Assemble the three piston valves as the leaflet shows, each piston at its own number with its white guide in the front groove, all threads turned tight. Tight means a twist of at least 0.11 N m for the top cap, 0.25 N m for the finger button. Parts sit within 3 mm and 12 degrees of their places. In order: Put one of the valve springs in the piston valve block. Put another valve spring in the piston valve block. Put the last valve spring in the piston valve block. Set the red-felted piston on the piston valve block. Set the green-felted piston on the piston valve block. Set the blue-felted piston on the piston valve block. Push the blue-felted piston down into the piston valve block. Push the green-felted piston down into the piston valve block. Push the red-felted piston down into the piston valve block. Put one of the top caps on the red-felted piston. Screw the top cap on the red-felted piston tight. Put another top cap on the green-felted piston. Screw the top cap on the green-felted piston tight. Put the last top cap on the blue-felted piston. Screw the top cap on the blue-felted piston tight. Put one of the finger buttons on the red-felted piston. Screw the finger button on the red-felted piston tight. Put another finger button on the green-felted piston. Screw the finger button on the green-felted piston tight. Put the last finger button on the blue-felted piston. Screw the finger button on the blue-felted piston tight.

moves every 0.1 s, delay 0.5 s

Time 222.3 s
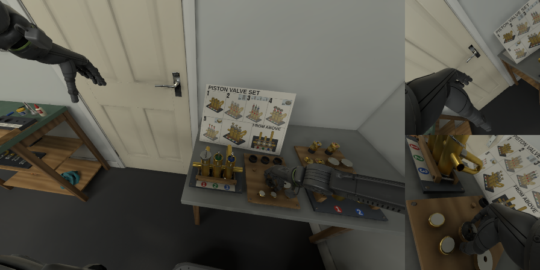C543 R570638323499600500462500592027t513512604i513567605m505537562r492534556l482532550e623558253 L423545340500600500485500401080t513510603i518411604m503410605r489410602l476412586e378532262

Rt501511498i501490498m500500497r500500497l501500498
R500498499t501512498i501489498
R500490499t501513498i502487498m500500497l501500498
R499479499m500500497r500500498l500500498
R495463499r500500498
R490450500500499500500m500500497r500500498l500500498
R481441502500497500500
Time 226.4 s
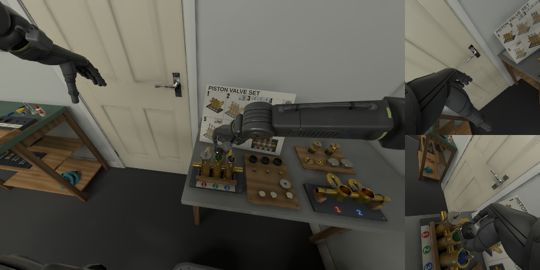C543 R515595332500600500447500585022t513516605i513563605m505538552r491536547l482535543e596536284 L423545340500600500485500401080t513510603i518411604m503410605r489410602l476412586e378533262

R501507499
R501507498
R501509498
R501511498
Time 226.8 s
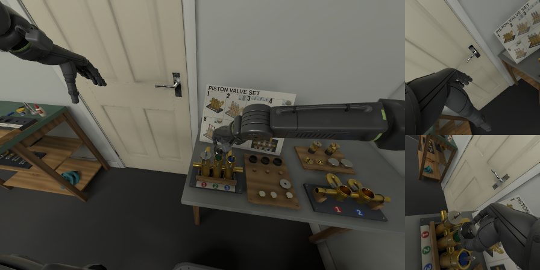C543 R515597333500600500447500585022t514516605i512563605m505538552r491536547l482535543e596537285 L423545340500600500485500401080t513510603i518411604m503410605r489410602l476412586e378533262

R501513499t499512498
R501513499e497504503
R501511499e496503503
R501508499e497501502
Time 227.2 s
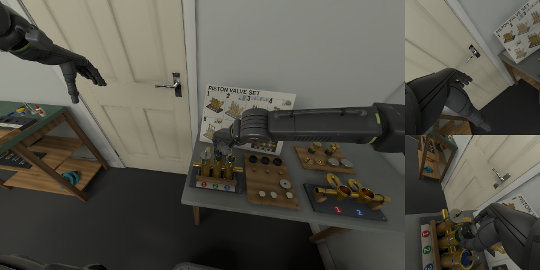C543 R515600333500600500447500585022t514516605i512563605m505538552r491536547l482535543e596539286 L423545340500600500485500401080t513510603i518411604m503410605r489410602l476412586e378533262

R501505499e499502501
R501503499500503500500e498503502
R501501499500519500500
R502501499500538500500
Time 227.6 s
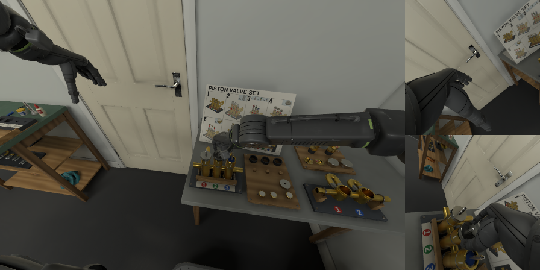C543 R515604333500600500447500585022t513516605i512563605m505538552r491536547l482535543e596541286 L423545340500600500485500401080t513510603i518411604m503410605r489410602l476412586e378533262

R502501498500553500500e468496518
R501500498500559500500e453480520
R501500498500560499500e439464518
R502500498500560499500e431455512
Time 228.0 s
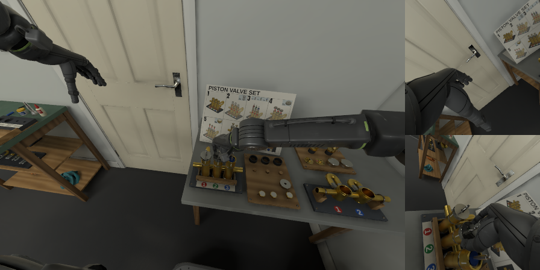C543 R515606333500600500449500586022t513516605i512563605m505538552r491536547l482535543e595541287 L423545340500600500485500401080t513510603i518411604m503410605r489410602l476412586e378532262

R502500498501561499500e426455506
R502500498501558499500e429462501
R502500498501542499500e448476499
hold
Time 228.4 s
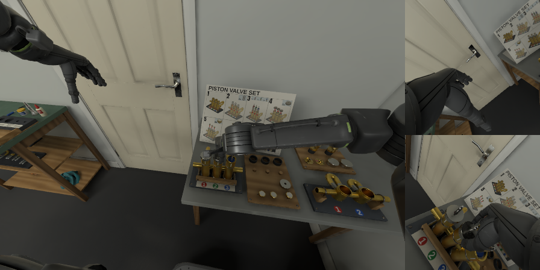C543 R515606333499600499504501600022t513516605i512563605m505538552r491536547l482535543e582537293 L423545340500600500485500401080t513510603i518411604m503410605r489410602l476412586e378532262

R503500499
hold
hold
hold
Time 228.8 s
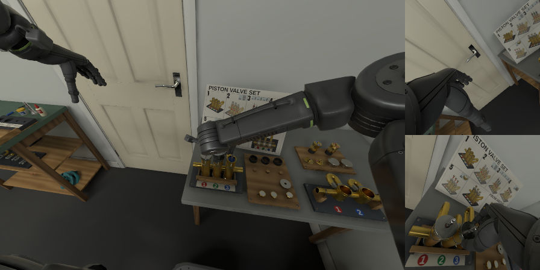C543 R515606332499600500566501575022t513516605i512563605m505538552r491536547l482535543e561523294 L424545340500600500485500401080t513510603i518411604m503410605r489410602l476412586e379532262

R501499499500500500500
hold
hold
hold
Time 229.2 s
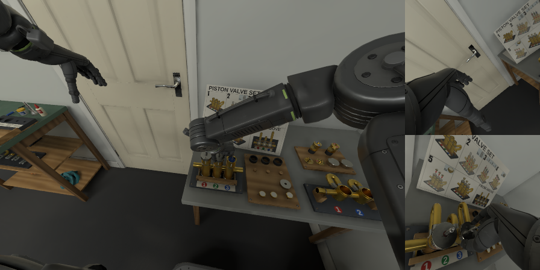C543 R515606332500600500574500567023t513515605i512562605m505538552r491536547l482535543e558522294 L424545340500600500485500401080t513510603i518411604m503410605r489410602l476412586e378532262

hold
hold
Rt499513498i502489498
hold
Rt499509498i501492498
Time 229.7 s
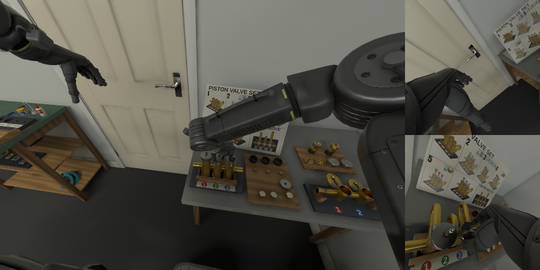C543 R515606332500600500574500567023t513514605i513562606m505538552r491536547l482535543e558522294 L424545340500600500485500401080t513510603i518411604m503410605r489410602l476412586e378532262

Rt500503500i500498500e496498499
R502500499t500499500i499501500
Rt500499500i499502500
Rt500499500i499502500
Rt500498500i500503500
R501500499t500495500i500506500m500499502r500500501l500500501
Rt500493500i501508500m500499506r500500503l500498502
Rt500496500m500498506r500499503l501498505
Ri500503500m500499506r500498505l500499503
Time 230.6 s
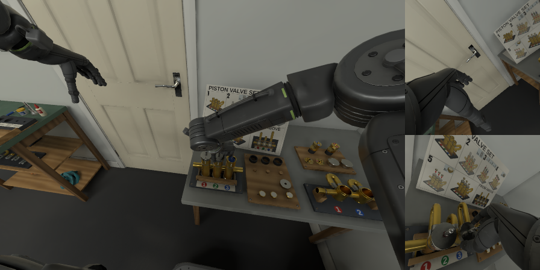C543 R515606332500600500574500567026t513512605i512564605m505538552r491536547l482535543e558521293 L424545340500600500485500401080t513510603i518411604m503410605r489410602l476412586e378532262

Rm500500505r500499503e496497499
R501496499t500501500r500501503l500500501
R502494501r500500502e494491496
R504494503l501500501e496491495
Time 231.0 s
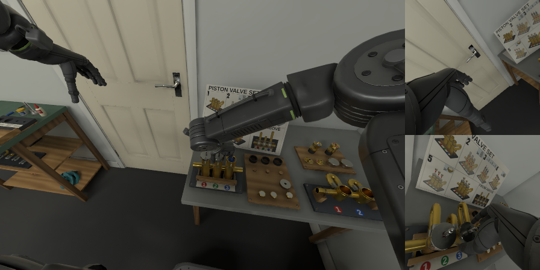C543 R515606332500600500574500567035t513506605i513571606m505536557r491535550l482534545e557521293 L424545340500600500485500401080t513510603i518411604m503410605r489410602l476412586e378532262

R506495507500499500500r500500501l500500501e496492496
R504496513500496500500r500500501l500500501
R501498518500493500500l500500501
R501499522500490500500
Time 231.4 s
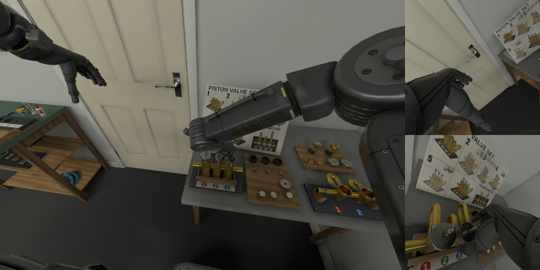C543 R515605332500600500574500567035t513507605i512572605m505536562r491535553l481534548e557520293 L424545340500600500485500401080t513510603i518411604m503410605r489410602l476412586e378532262

R504501521500490500500t501505500
R510501518500489500500l501500501
R515501513501489500500t500510500
R520501506501489500500t497512500
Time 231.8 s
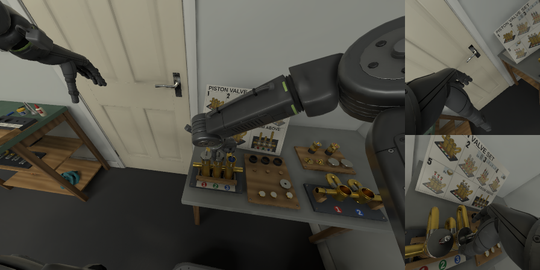C543 R516604337500600500572500569038t512503605i512572605m505536562r491534555l481534549e556518292 L424545340500600500485500401080t513510603i518411604m503410605r489410602l476412586e378532262

R521501497501489500500t493513500l500499500e524501497
R518501489500489500500e527502496
R511500483500489499500t491503499l500499500e523501496
R502499481500489499500t495499500
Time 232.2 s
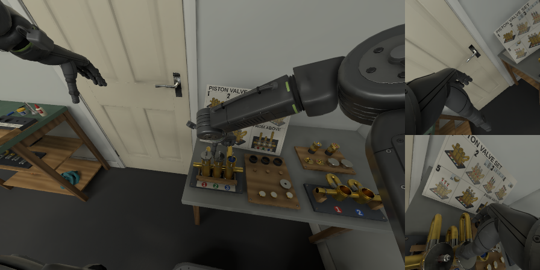C543 R518604343500600499563501578042t519500604i512572605m505536562r491534555l482534550e560520292 L424545340500600500485500401080t513510603i518411604m503410605r489410602l476412586e379532262

R495499481501489500500t499495500
R488500484500489500500t502494501e505502500
R484500488500489500500t503494501
R480501494500490500500t504494501
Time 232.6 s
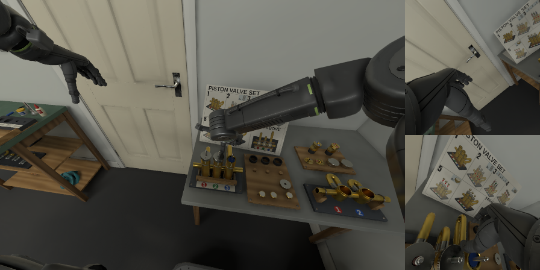C543 R523604341500600500553501585028t512514604i512572606m505536562r491534555l482533550e568520291 L424545339500600500485500401080t513510603i518411604m503410605r489410602l476412586e378532262

R478501501500490500500t505495500
R479501508500490501500t506496500e495513507
R483501514500489500500t506498500e501518508
R491501518500489500500t505499500e506519507
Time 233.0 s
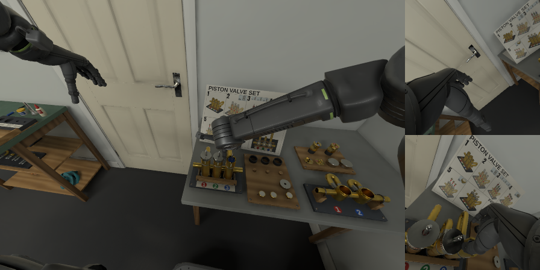C543 R520604336500600500541500591031t509510604i512572605m505536562r491534555l482532550e570520290 L423545340500600500485500401080t513510603i518411604m503410605r489410602l476412586e378533262

R498501520501489500500t505501500e510519506
R505501518501490501500t503504501e517519504
R512501515501490501500t500507501e520515501
R517501509501490500500t496509501e522509497
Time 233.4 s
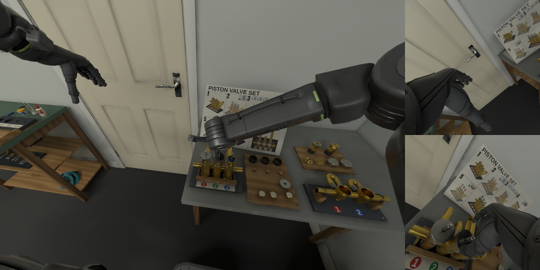C543 R514604338500600499530500595037t511504604i512572606m505536562r491534555l482532550e569522292 L423545340500600500485500401080t513510603i518411604m503410605r489410602l476412586e378532262

R520501503501489500500t493510501
R519501493500489500500t489507500
R516501486500489500500t489501500
R508501481500489500500t489497499
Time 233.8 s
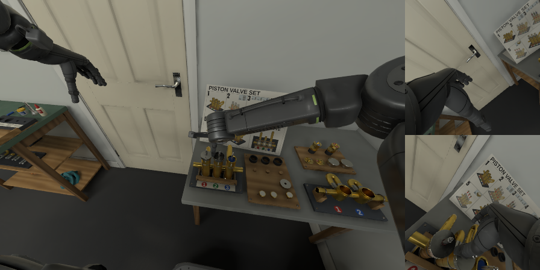C543 R513604344500600499518501598042t522499604i512572605m505536562r491534555l482532550e573528294 L424545340500600500485500401080t513510603i518411604m503410605r489410602l476412586e379532262

R500501478500489500500t490492500
R492501479500489500500t494490500
R486500483500489500500t498491500
R481500489500489500500t501493500
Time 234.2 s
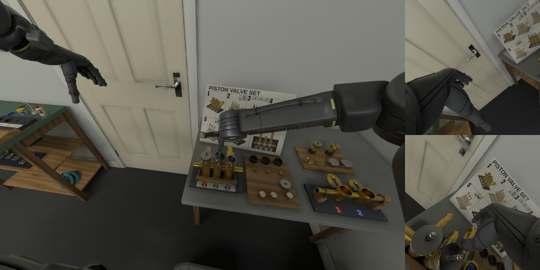C543 R519604343500600500506500600025t517516604i512572606m505536562r491534555l482532550e581529291 L424545340500600500485500401080t513510603i518411604m503410605r489410602l476412586e378532262

R479500495500489500500t503496500e487499505
R479500503500490500500t505498500
R481500509500490500500t506500501
R487499515501490500500t507502501
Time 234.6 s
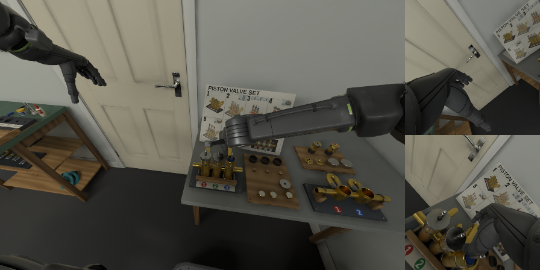C543 R517605337500600500493500600034t506508604i512572605m505536562r491534555l482532550e584528290 L423545340500600500485500401080t513510603i518411604m503410605r489410602l476412586e378533262

R493500517501489501500t506504501
R501500518501489501500t504509501
R508501517500489501500t499512501
R515501512501490500500t495513500
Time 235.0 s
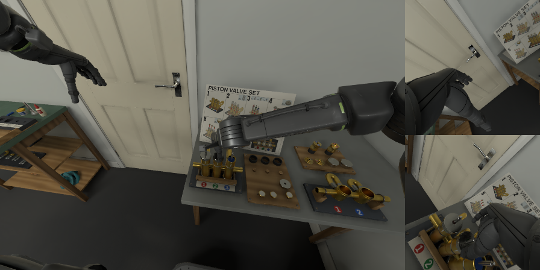C543 R510604337500600499481501598040t508501604i512572606m505536562r491534555l482532550e579528291 L423545340500600500485500401080t513510603i518411604m503410605r489410602l476412586e378532262

R520501506501490500500t490510500
R521502496501489500500t488504500e517499492
R519501489500489500500t490499500
R512500482500489500500t491494500
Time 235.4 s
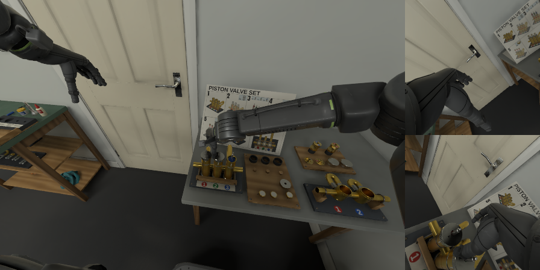C543 R508604343500600500469500595039t523502604i512572605m505536562r491534555l482532550e580530292 L424545340500600500485500401080t513510603i518411604m503410605r489410602l476412586e379532262

R506499477500489500500t495491500
R499496475500489500500t498490500
R496495475500490500500t501491500
R497497479t503493500
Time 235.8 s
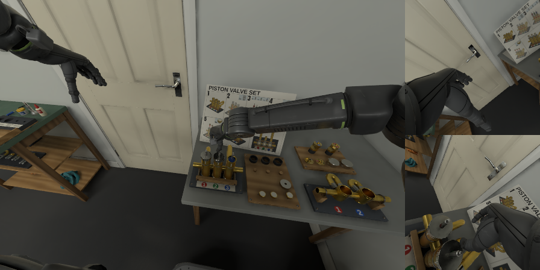C543 R514605343500600500457500591024t513518604i512572606m505536562r491534555l482532550e585530289 L424545340500600500485500401080t513510603i518411604m503410605r489410602l476412586e378532262

R501501484t504498501
R503507490500499500500t504501501
R503511495
R502510498
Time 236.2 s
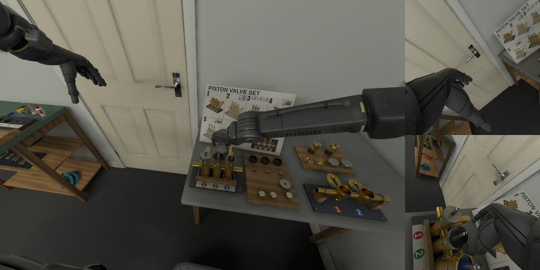C543 R514604336500600500446500584034t508508604i512572606m505536562r491534555l482532550e589529287 L423545340500600500485500401080t513510603i518411604m503410605r489410602l476412586e378533262

hold
Rm500500501
hold
hold
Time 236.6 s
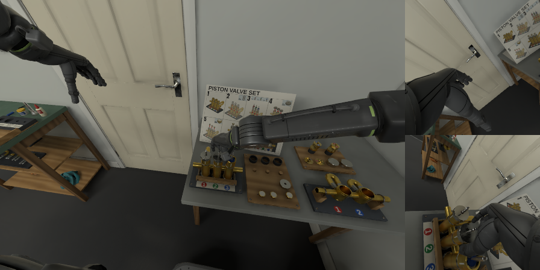C543 R514605332500600500444500583035t512506605i512572605m505536562r491534555l482532550e591530286 L423545340500600500485500401080t513510603i518411604m503410605r489410602l476412586e378533262

Rt500502500i500497500
Rt500504500i500496500
Ri500496500
Rt500503500i500496500
Rt500504500i500495500
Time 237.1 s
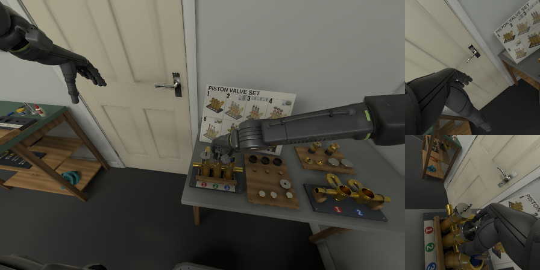C543 R514607332500600500444500583031t512509605i512569606m505536563r491534555l482532550e591531286 L423545340500600500485500401080t513510603i518411604m503410605r489410602l476412586e378533262

Ri500495500
Rt500504500i500499500
Rt500504500
Rt500504500
Rt500501500
Rt501511498i502487498m500500498
Rt502521494i503476494m500500497r500500498l501500498
Rt503529490i504469490
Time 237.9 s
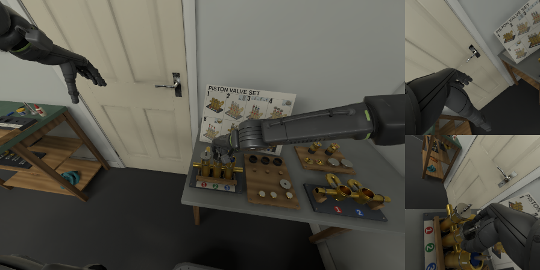C543 R514607332500600500444500583024t513515605i512567606m505537563r491534555l482532550e591531286 L423545340500600500485500401080t513510603i518411604m503410605r489410602l476412586e378533262

Rt502525492i503473492m500500497r500500498
R500499498500502500500t503527491i504471491m500500497r500500498l501500498
R500499498500512500500r500500498
R500499499500523500500t503524493i504474493m500500497r500500498l500500498e491501506
R500499499500531500500t505527491i505472491r500500498l500500498
R500499499500534500500m500500497r500500498
R500499498501535500500r500500498l500501498e479500511
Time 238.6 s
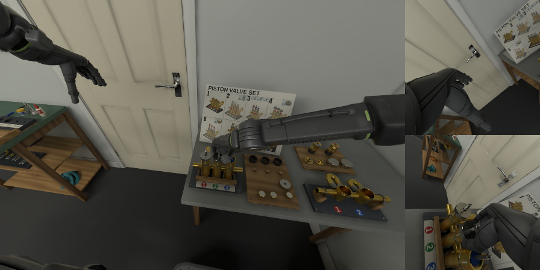C543 R514607332500600500444500583020t512517604i511564605m505537558r492534553l483533548e591531286 L423545340500600500485500401080t513510603i518411604m503410605r489410602l476412586e378533262

R500499498501535500500t509527491m500500498r500501498
R500499498501535500500
R500499499500533500500t511527491m500501499r500501498l500501499e470493510
R501499499500527500500e471489507
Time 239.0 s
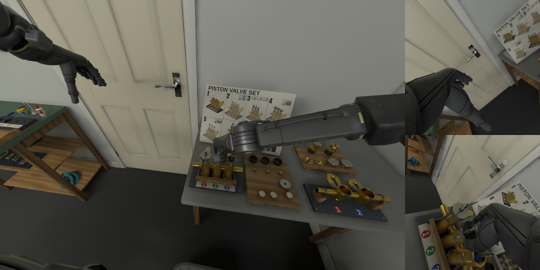C543 R514607332500600499471501596020t508518604i514563605m505537555r492534550l482533545e587532289 L423545340500600500485500401080t513510603i518411604m503410605r489410602l476412586e378533262

R501499499500520500500
R501499499500515499500t513527491r500501499l500501499e482493503
R501499499500499500500
hold
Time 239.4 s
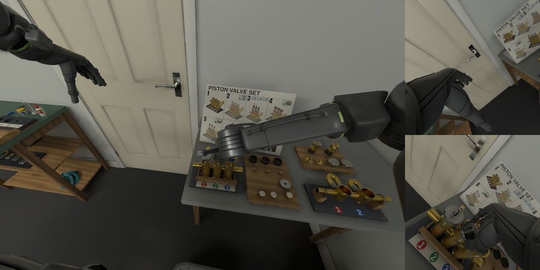C543 R514607332500600500510500600019t507518604i515563605m505537553r492535548l482534544e580531292 L423545340500600500485500401080t513510603i518411604m503410605r489410602l476412586e378532262

Rt515528491
hold
R500500499500501500500
Rt512526492i500473491
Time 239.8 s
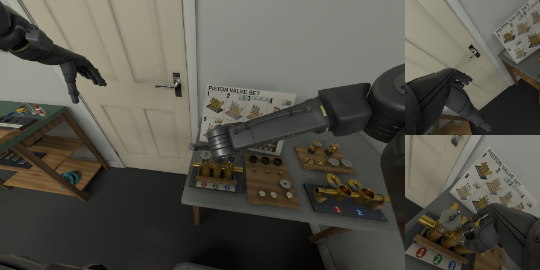C543 R514607332500600500527500596020t507518604i516563605m505538553r492536547l482535542e574528293 L424545340500600500485500401080t513510603i518411604m503410605r489410602l476412586e378532262

Rt506512498i499488498
Rt499500500i501500500
Rt500499500i502501500
Rt500499500i501502500
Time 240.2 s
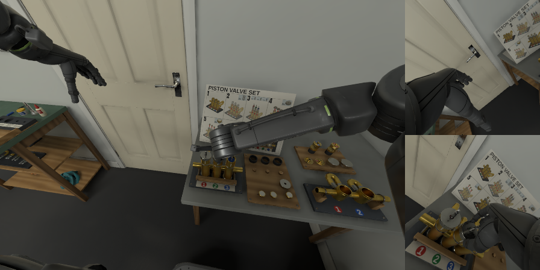C543 R514607332500600500521500598020t510517604i516563605m505538553r492536547l482535542e575528293 L423545340500600500485500401080t513510603i518411604m503410605r489410602l476412586e378532262

Rt501498500i500502500
Rt501497500i500503500
Rt503489500i499509500m500498503r500500503l500499503
Rt503491500i498508500m500498505r500499503
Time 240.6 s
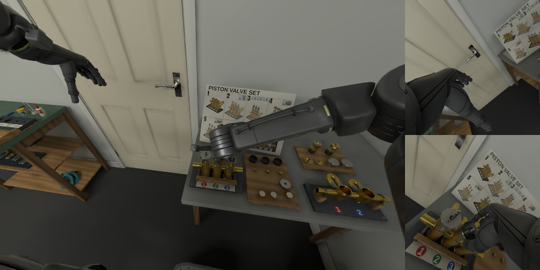C543 R514607332499600500522500598023t509515604i516565605m505538553r492536547l482535542e575528293 L423545340500600500485500401080t513510603i518411604m503410605r489410602l476412586e378532262

Rt502494500i497504500m500499508r500498506l501498505
Rt501499500m500500507r500500503l500499502
Rm500501506r500500503l501498503
Rm500501506r500500502
Rm500502505
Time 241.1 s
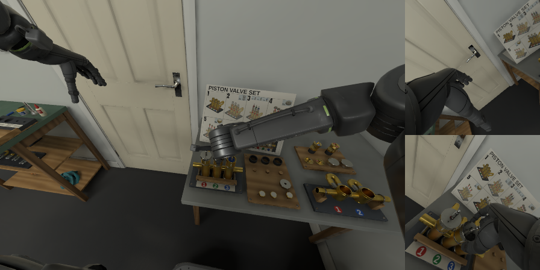C543 R514607332500600500522500597035t511507604i515573606m505536556r492535549l481534544e575528293 L423545340500600500485500401080t513510603i518411604m503410605r489410602l476412586e378532262

R501499499r500500502l500500501
R501494499m499501502
R501486499m499500501r500500501e500489496
R504481498500498500500m500499496r500499501l500501501
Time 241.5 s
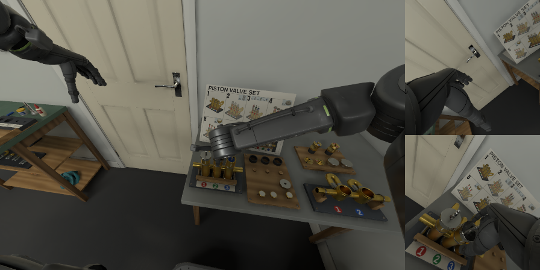C543 R514607332500600500522500597036t512506604i513573605m505536564r492535553l482532548e575528293 L423545340500600500485500401080t513510603i518411604m503410605r489410602l476412586e378532262

R509481497500496500500
R522485495500492500500
R536489494500489500500
R550494492500487500500m500500499e553499470
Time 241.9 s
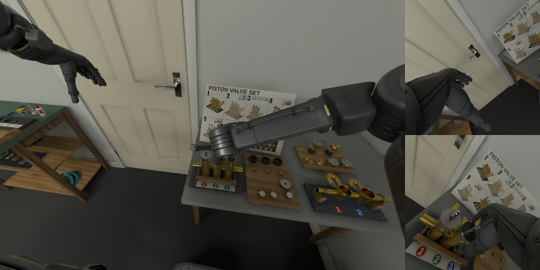C543 R514606332500600500522500597037t512506604i513573605m505538567r492534555l482532549e575527292 L423545340500600500485500401080t513510603i518411604m503410605r489410602l476412586e378532262

R560497491500486500500e561502461
R564501489500485500500e563510455
R566503489500485500500e565521450
R565507489500485500500e564536446
